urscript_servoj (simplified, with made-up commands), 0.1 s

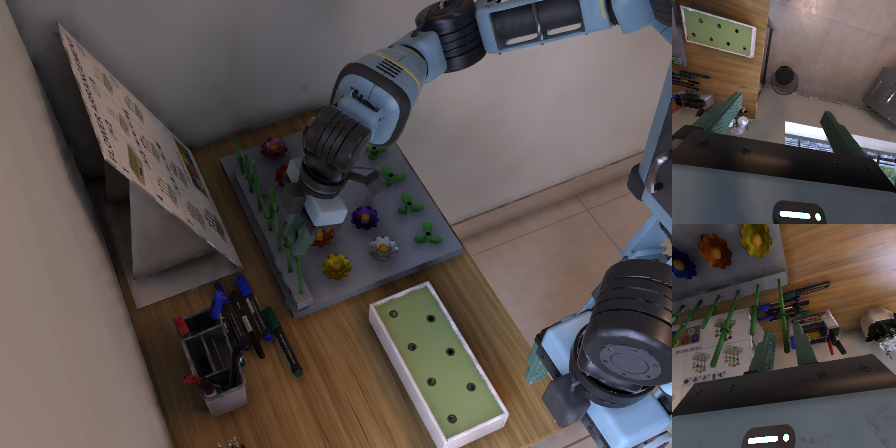R joints 66 36 -54 82 50 -83 35, 597 -273 200, 34 0 -94, 1 100 0, 26. L joints 119 35 -90 83 -75 103 -130, 500 207 467, 0 0 -100, 0 100 0, 110. Torso joints 508. Base. Camera 812 362 1178, -24 -53 -81, -91 41 -1
right: servoj([1.1594, 0.6239, -0.9419, 1.4261, 0.8676, -1.4473, 0.6166])
right: rq_move(196)
left: servoj([2.0819, 0.6053, -1.5679, 1.4463, -1.3113, 1.7973, -2.2692])
left: rq_move(0)
set_torso([0.508])
set_base([0.000, 0.000, 0.0000])

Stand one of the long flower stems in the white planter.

right: servoj([1.1591, 0.6245, -0.9415, 1.4272, 0.8677, -1.4474, 0.6169])
right: rq_move(255)
set_base([0.000, 0.000, 0.0004])
